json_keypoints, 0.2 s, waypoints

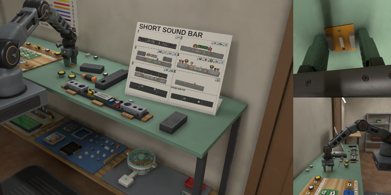R 590 228 14, -1 0 -100, 98 20 -1, 50. Base. Camera -519 -1153 695, 72 52 -46, 60 -80 4
{"arm": {"points": [590.9, 228.4, 134.3, 555.7, 220.8, 14.6, 624.4, 234.9, 14.0]}, "base": [0.0, 0.0, 0.000]}

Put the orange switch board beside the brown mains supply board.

{"arm": {"points": [590.0, 227.5, 137.2, 574.3, 224.0, 17.3, 603.8, 230.0, 17.1]}}
